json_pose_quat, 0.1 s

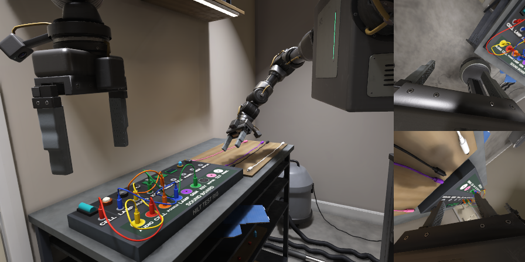R 403 -313 104, 31 75 -58, -74 57 35, 70. L 490 400 285, 0 0 -100, 0 -100 0, 110. Base. Camera 276 676 364, 26 -95 -19, -97 -25 -5
{"right": {"position": [0.403, -0.313, 0.104], "rotation": [0.314, -0.319, 0.830, 0.334], "gripper": 0.070}, "left": {"position": [0.490, 0.400, 0.285], "rotation": [0.000, 1.000, 0.000, 0.000], "gripper": 0.110}, "base": [0.000, 0.000, 0.000]}

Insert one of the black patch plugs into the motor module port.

{"right": {"position": [0.398, -0.325, 0.088], "rotation": [0.356, -0.445, 0.768, 0.294]}, "left": {"position": [0.490, 0.401, 0.284]}}
